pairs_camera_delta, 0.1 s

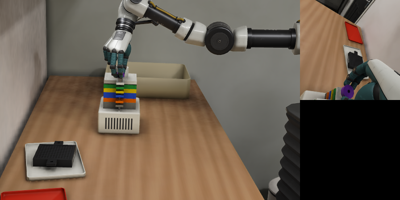R -97 -89 1648, -5 95 30, -32 27 -91, 19, tips 16 30 124, 24 64 125, 6 65 125, -10 42 56, -22 41 51. Base. Camera 623, 5 -95 -30

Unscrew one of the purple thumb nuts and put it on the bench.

position x=-1 y=-2 z=+0 rotation rx=+0.1 ry=+0.0 rz=-0.2 grip=-15 thumb thumb_x=+1 thumb_y=+19 thumb_z=-6 index index_x=-1 index_y=-10 index_z=-3 middle middle_x=+1 middle_y=-9 middle_z=-3 ring ring_x=+0 ring_y=+0 ring_z=-1 little little_x=+0 little_y=+0 little_z=+0 | base forward=+0 left=+0 turn_left=+0.0
